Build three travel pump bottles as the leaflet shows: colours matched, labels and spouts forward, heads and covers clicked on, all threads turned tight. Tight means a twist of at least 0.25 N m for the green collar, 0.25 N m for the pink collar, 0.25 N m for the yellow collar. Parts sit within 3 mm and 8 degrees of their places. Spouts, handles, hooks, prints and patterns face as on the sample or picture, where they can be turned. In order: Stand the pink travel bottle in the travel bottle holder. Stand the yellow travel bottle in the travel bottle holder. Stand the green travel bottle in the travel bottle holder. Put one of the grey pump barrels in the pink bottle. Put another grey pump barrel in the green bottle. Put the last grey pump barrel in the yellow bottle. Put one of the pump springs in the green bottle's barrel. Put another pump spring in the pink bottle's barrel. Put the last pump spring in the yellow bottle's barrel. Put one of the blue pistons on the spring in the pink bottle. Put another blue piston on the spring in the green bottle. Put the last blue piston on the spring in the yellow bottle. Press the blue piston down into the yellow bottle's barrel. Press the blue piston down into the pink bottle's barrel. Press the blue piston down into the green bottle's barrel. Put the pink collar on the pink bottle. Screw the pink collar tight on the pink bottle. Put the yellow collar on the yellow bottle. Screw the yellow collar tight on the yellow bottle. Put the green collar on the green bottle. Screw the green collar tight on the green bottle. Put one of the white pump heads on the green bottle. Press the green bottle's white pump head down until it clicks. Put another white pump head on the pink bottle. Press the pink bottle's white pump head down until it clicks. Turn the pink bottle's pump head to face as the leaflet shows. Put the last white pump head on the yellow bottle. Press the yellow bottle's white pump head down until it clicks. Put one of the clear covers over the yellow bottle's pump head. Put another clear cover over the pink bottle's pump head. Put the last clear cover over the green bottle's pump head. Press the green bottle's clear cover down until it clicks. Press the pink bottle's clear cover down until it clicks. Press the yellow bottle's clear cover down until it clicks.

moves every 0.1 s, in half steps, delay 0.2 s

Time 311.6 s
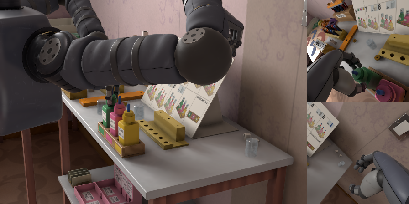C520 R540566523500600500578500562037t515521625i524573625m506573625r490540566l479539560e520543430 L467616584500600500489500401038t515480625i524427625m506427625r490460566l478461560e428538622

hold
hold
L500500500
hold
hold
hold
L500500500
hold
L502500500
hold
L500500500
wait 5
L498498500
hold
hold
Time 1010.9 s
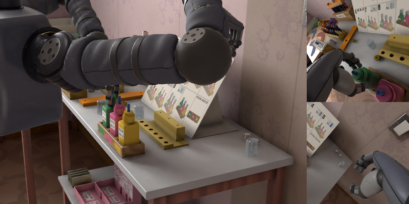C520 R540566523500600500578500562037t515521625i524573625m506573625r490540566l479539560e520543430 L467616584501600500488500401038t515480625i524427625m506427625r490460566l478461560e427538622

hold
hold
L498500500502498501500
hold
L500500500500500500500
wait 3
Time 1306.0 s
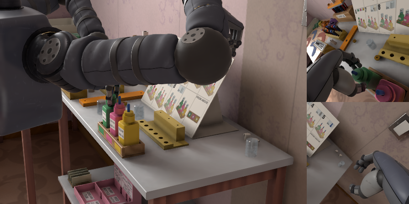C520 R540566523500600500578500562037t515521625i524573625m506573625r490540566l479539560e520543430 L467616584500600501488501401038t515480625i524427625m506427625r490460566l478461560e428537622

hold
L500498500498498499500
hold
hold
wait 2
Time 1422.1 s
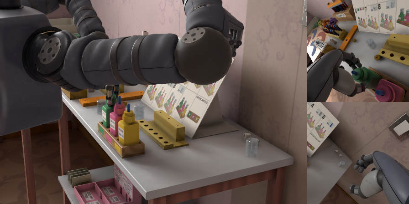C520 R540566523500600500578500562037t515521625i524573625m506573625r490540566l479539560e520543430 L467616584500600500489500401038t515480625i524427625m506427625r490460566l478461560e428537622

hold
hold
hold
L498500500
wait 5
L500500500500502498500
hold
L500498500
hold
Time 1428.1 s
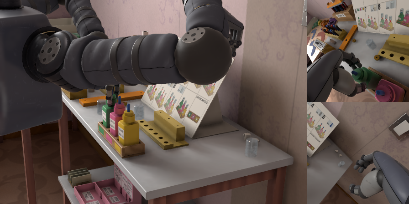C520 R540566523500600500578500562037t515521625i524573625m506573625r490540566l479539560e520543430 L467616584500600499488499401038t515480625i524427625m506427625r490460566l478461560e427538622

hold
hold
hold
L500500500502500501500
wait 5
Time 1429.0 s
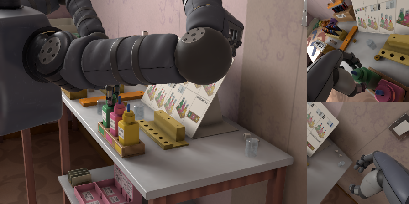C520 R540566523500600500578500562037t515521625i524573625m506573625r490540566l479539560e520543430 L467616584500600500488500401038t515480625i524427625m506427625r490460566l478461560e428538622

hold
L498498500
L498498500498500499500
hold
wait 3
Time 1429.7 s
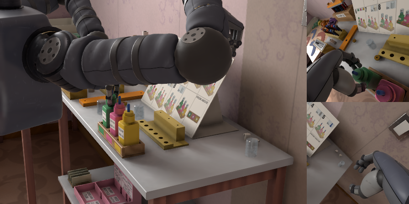C520 R540566523500600500578500562037t515521625i524573625m506573625r490540566l479539560e520543430 L467616584500600499488499401038t515480625i524427625m506427625r490460566l478461560e427537622

L500500500502500500500
hold
hold
L498500500500500502500
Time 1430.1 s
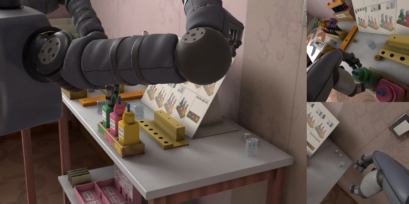C520 R540566523500600500578500562037t515521625i524573625m506573625r490540566l479539560e520543430 L467616584500600500488500401038t515480625i524427625m506427625r490460566l478461560e427538622

hold
L500502500
hold
L500500498
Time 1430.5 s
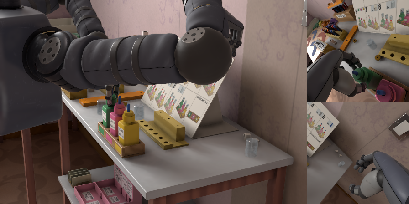C520 R540566523500600500578500562037t515521625i524573625m506573625r490540566l479539560e520543430 L467616584500600500488500401038t515480625i524427625m506427625r490460566l478461560e428537622

hold
hold
hold
hold
hold
L500500502
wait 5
L500498500500498498500
hold
hold
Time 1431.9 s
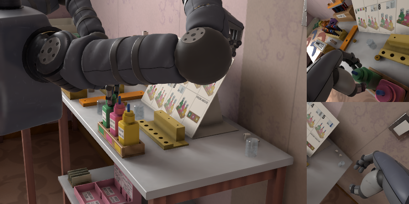C520 R540566523500600500578500562037t515521625i524573625m506573625r490540566l479539560e520543430 L467616584500600500488500401038t515480625i524427625m506427625r490460566l478461560e428538622

hold
hold
hold
L500500498498502500500
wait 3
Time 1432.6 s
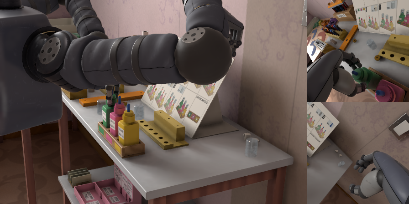C520 R540566523500600500578500562037t515521625i524573625m506573625r490540566l479539560e520543430 L467616584500600500489500401038t515480625i524427625m506427625r490460566l478461560e428538622

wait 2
L500500500502500501500
L500502502
hold
L498500500
hold
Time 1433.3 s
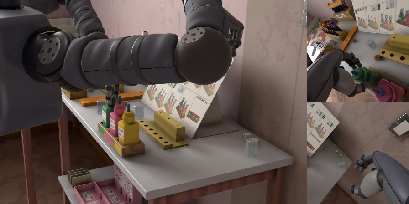C520 R540566523500600500578500562037t515521625i524573625m506573625r490540566l479539560e520543430 L467616584500600500488500401038t515480625i524427625m506427625r490460566l478461560e428538622

hold
hold
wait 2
L500498500
hold
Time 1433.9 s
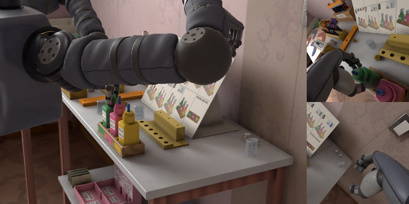C520 R540566523500600500578500562037t515521625i524573625m506573625r490540566l479539560e520543430 L467616584500600500488500401038t515480625i524427625m506427625r490460566l478461560e428538622

hold
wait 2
L500500500498500499500
hold
hold
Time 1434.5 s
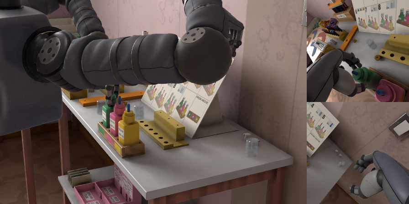C520 R540566523500600500578500562037t515521625i524573625m506573625r490540566l479539560e520543430 L467616584500600500488500401038t515480625i524427625m506427625r490460566l478461560e428538622

L500502500
hold
L500500500
hold
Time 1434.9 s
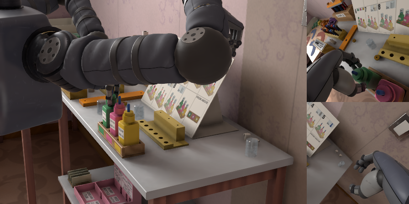C520 R540566523500600500578500562037t515521625i524573625m506573625r490540566l479539560e520543430 L467616584500600499488499401038t515480625i524427625m506427625r490460566l478461560e427538622

hold
hold
hold
hold
L500498500502500500500
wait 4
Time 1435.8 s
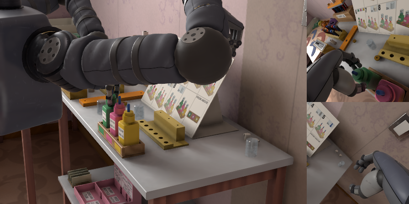C520 R540566523500600500578500562037t515521625i524573625m506573625r490540566l479539560e520543430 L467616584500600500488500401038t515480625i524427625m506427625r490460566l478461560e428538622

hold
L498502500
L498502500500498502500
hold
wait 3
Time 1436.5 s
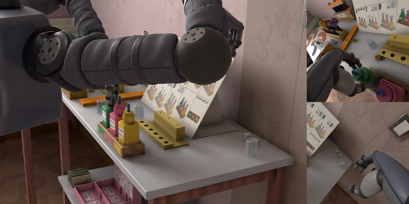C520 R540566523500600500578500562037t515521625i524573625m506573625r490540566l479539560e520543430 L467616584500600500489500401038t515480625i524427625m506427625r490460566l478461560e428538622

L500500500498502499500
hold
L500498500
hold
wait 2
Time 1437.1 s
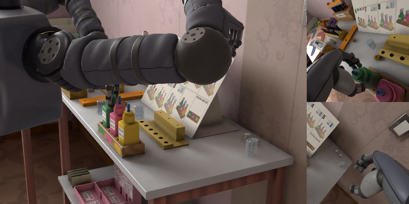C520 R540566523500600500578500562037t515521625i524573625m506573625r490540566l479539560e520543430 L467616584500600499488499401038t515480625i524427625m506427625r490460566l478461560e427538623

hold
hold
L500502500502500500500
hold
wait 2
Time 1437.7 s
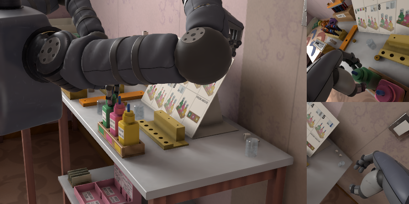C520 R540566523500600500578500562037t515521625i524573625m506573625r490540566l479539560e520543430 L467616584500600500488500401038t515480625i524427625m506427625r490460566l478461560e428538622

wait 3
L498498500
hold
hold
L500500500
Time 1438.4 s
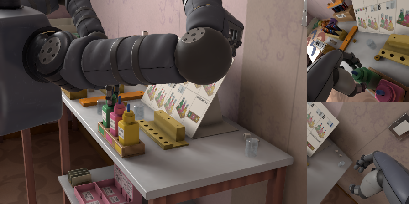C520 R540566523500600500578500562037t515521625i524573625m506573625r490540566l479539560e520543430 L467616584500600500488500401038t515480625i524427625m506427625r490460566l478461560e428538622

hold
hold
hold
L500500498500500502500
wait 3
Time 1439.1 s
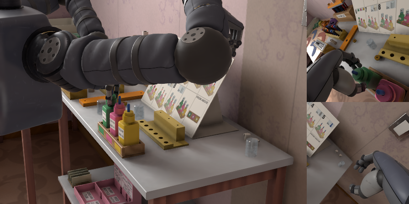C520 R540566523500600500578500562037t515521625i524573625m506573625r490540566l479539560e520543430 L467616584500600500488500401038t515480625i524427625m506427625r490460566l478461560e428538622

hold
L500500502
hold
L500500502498498499500
hold
L500500500500500500500
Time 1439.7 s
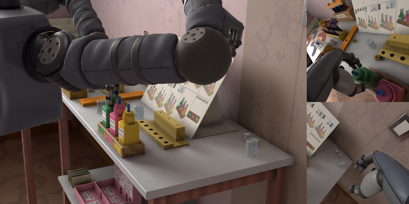C520 R540566523500600500578500562037t515521625i524573625m506573625r490540566l479539560e520543430 L467616584500600500489500401038t515480625i524427625m506427625r490460566l478461560e428538622

hold
hold
hold
hold
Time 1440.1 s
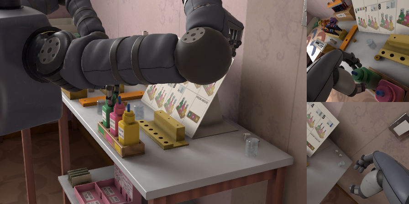C520 R540566523500600500578500562037t515521625i524573625m506573625r490540566l479539560e520543430 L467616584500600500489500401038t515480625i524427625m506427625r490460566l478461560e428538622

hold
L498500499
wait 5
L500498500500502500500
hold
L500500502
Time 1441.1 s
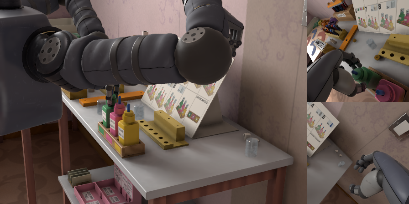C520 R540566523500600500578500562037t515521625i524573625m506573625r490540566l479539560e520543430 L467616584500600500489500401038t515480625i524427625m506427625r490460566l478461560e428538622

hold
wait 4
L500500498501500498500
hold
hold
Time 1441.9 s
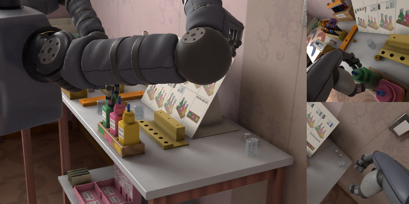C520 R540566523500600500578500562037t515521625i524573625m506573625r490540566l479539560e520543430 L467616584500600500488500401038t515480625i524427625m506427625r490460566l478461560e427538622

L498500500
hold
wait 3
L500498500499498502500
L500498502
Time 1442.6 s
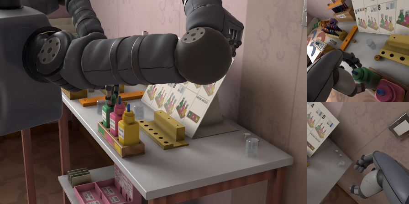C520 R540566523500600500578500562037t515521625i524573625m506573625r490540566l479539560e520543430 L467616584501600500488501401038t515480625i524427625m506427625r490460566l478461560e428538622

hold
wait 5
L500502498500502500500
hold
hold
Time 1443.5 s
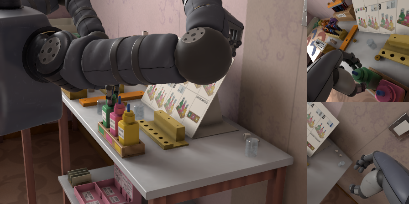C520 R540566523500600500578500562037t515521625i524573625m506573625r490540566l479539560e520543430 L467616584500600500489500401038t515480625i524427625m506427625r490460566l478461560e427538622

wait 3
L500498500
L500498502
L500498502502498500500
hold
L500500500500500500500
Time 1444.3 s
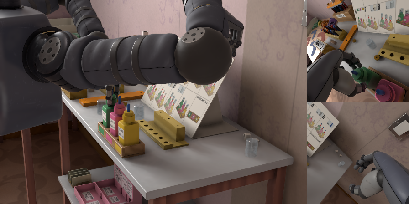C520 R540566523500600500578500562037t515521625i524573625m506573625r490540566l479539560e520543430 L467616584500600500488500401038t515480625i524427625m506427625r490460566l478461560e428538622

hold
hold
hold
hold
L500500498
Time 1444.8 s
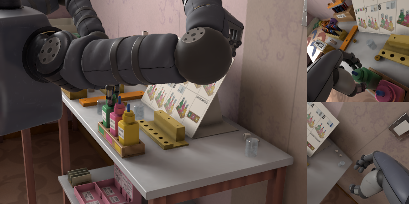C520 R540566523500600500578500562037t515521625i524573625m506573625r490540566l479539560e520543430 L467616584500600500489500401038t515480625i524427625m506427625r490460566l478461560e428538622

L498502499
hold
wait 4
L500498500498502499500
hold
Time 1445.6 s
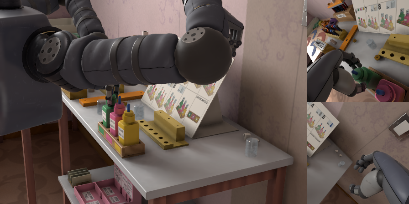C520 R540566523500600500578500562037t515521625i524573625m506573625r490540566l479539560e520543430 L467616584500600500489500401038t515480625i524427625m506427625r490460566l478461560e428538622

L500498502500500500500
hold
hold
hold
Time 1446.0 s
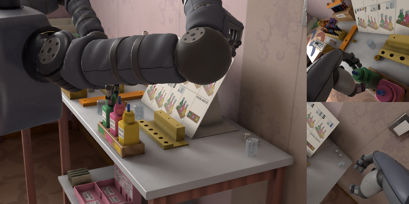C520 R540566523500600500578500562037t515521625i524573625m506573625r490540566l479539560e520543430 L467616584500600499488500401038t515480625i524427625m506427625r490460566l478461560e427538623

hold
hold
L500502498
hold
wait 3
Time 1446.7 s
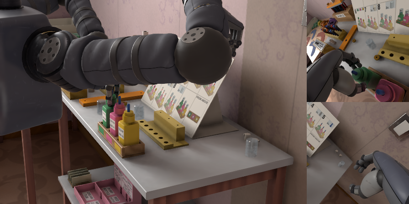C520 R540566523500600500578500562037t515521625i524573625m506573625r490540566l479539560e520543430 L467616584500600500488500401038t515480625i524427625m506427625r490460566l478461560e428538622

hold
hold
L500500500502498501500
hold
L500500500500500500500
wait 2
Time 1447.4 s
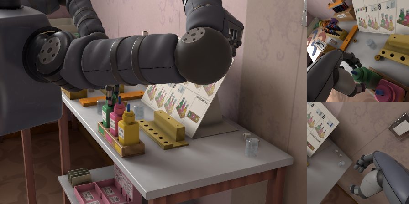C520 R540566523500600500578500562037t515521625i524573625m506573625r490540566l479539560e520543430 L467616584499600501489501401038t515480625i524427625m506427625r490460566l478461560e428538622

hold
hold
L498498500
hold
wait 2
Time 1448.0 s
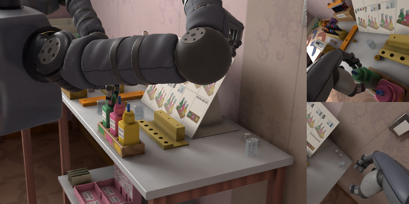C520 R541566523500600500578500562037t515521625i524573625m506573625r490540566l479539560e520543430 L467616584500600500489500401038t515480625i524427625m506427625r490460566l478461560e428538622

hold
hold
L500500502500500498500
hold
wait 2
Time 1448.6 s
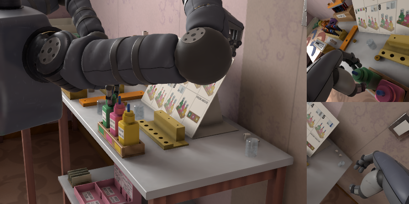C520 R540566523500600500578500562037t515521625i524573625m506573625r490540566l479539560e520543430 L467616584501600500489500401038t515480625i524427625m506427625r490460566l478461560e427538622

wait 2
L500500498
L500502498
L500502498499500502500e501496498
Le500492498
L500498500500500500500
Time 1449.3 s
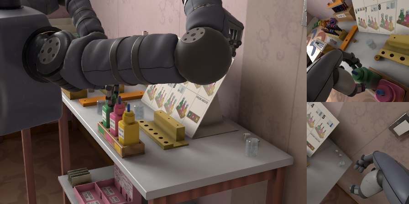C520 R540566523500600500578500562037t515521625i524573625m506573625r490540566l479539560e520543430 L467616584500600500489500401038t515480625i524427625m506427625r490460566l478461560e428538622

hold
hold
hold
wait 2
L500498500502500500500
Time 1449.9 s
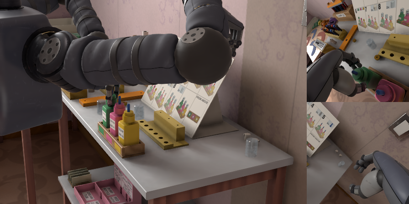C520 R540566523500600500578500562037t515521625i524573625m506573625r490540566l479539560e520543430 L467616584500600500489500401038t515480625i524427625m506427625r490460566l478461560e428537622

hold
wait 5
L499502502
L499502502498502500500
hold
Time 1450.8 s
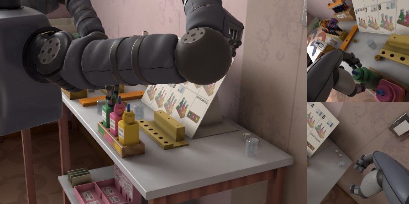C520 R540566523500600500578500562037t515521625i524573625m506573625r490540566l479539560e520543430 L467616584500600500489500401038t515480625i524427625m506427625r490460566l478461560e428537622

hold
hold
hold
L501500498502498500500
hold
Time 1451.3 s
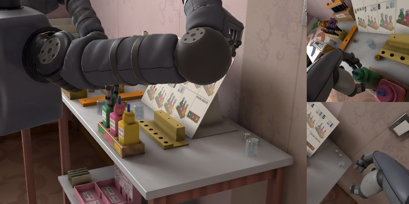C520 R540566523500600500578500562037t515521625i524573625m506573625r490540566l479539560e520543430 L467616584500600500488500401038t515480625i524427625m506427625r490460566l478461560e427537622

hold
hold
hold
hold
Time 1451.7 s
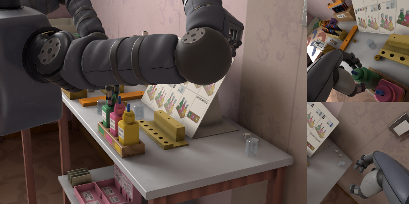C520 R540566523500600500578500562037t515521625i524573625m506573625r490540566l479539560e521543430 L467616584500600500489500401038t515480625i524427625m506427625r490460566l478461560e428537622

L500498500
hold
hold
L498500500
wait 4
L500500500498500499500
hold
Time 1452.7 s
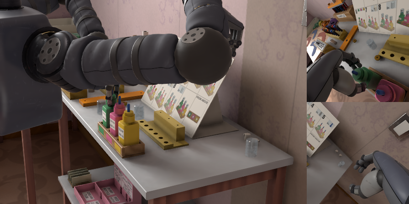C520 R540566523500600500578500562037t515521625i524573625m506573625r490540566l479539560e520543430 L467616584500600500489500401038t515480625i524427625m506427625r490460566l478461560e428537622

hold
hold
L500500500
L500500500500502502500
hold
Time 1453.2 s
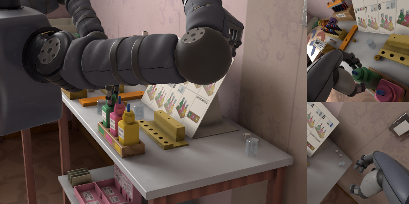C520 R540566523500600500578500562037t515521625i524573625m506573625r490540566l479539560e520543430 L467616584501600499489499401038t515480625i524427625m506427625r490460566l478461560e427537622

hold
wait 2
L500500500502500500500
hold
hold
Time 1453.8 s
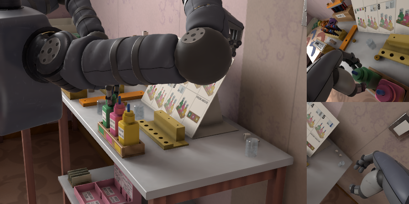C520 R540566523500600500578500562037t515521625i524573625m506573625r490540566l479539560e520543430 L467616584500600500488500401038t515480625i524427625m506427625r490460566l478461560e427537622

hold
hold
L500500500500498500500
hold
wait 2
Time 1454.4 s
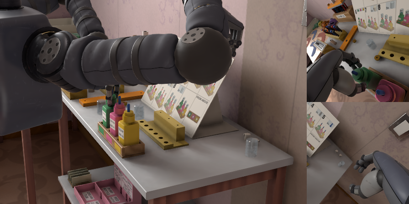C520 R540566523500600500578500562037t515521625i524573625m506573625r490540566l479539560e520543430 L467616584500600500488500401038t515480625i524427625m506427625r490460566l478461560e428537622

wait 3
L498500500498498500500
hold
L500500500500500500500
hold
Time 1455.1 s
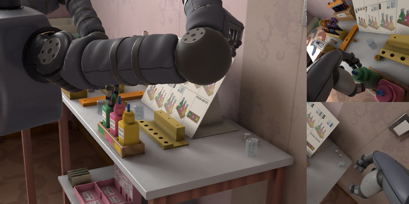C520 R540566523500600500578500562037t515521625i524573625m506573625r490540566l479539560e520543430 L467616584500600500490500401038t515480625i524427625m506427625r490460566l478461560e428537622

hold
hold
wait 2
L500498500500502500500
hold
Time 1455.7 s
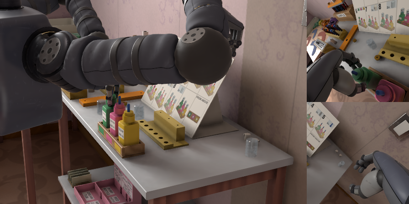C520 R540566523500600500578500562037t515521625i524573625m506573625r490540566l479539560e520543430 L467616584500600500489500401038t515480625i524427625m506427625r490460566l478461560e428537622

L500500500
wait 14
L498500500501500498500
hold
hold
